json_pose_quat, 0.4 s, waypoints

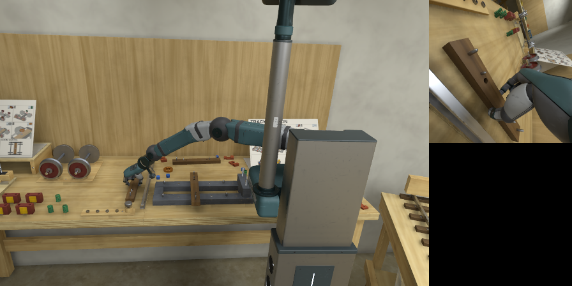R 399 712 19, 39 2 -92, -5 100 0, 20, tips 15 22 124, 16 70 125, 6 44 71. Base. Camera -950 405 781, 93 -6 -37, -5 -100 4
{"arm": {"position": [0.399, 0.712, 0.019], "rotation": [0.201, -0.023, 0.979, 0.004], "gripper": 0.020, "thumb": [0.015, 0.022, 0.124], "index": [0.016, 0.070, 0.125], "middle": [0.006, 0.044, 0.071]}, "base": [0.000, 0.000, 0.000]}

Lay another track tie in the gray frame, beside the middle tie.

{"arm": {"position": [0.396, 0.705, 0.036], "rotation": [0.202, -0.023, 0.979, 0.004], "gripper": 0.005, "thumb": [0.016, 0.038, 0.121], "index": [0.017, 0.056, 0.122], "middle": [0.006, 0.044, 0.067]}}
